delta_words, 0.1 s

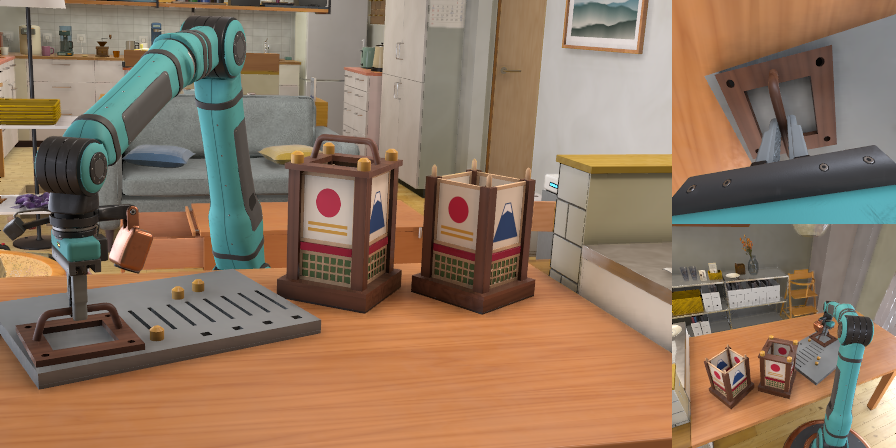R -379 445 1223, 0 100 0, -50 0 86, 11. Camera 519, 1 24 97, 100 -3 0

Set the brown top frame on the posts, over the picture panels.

R right 1 up 10 cw 1 close 11
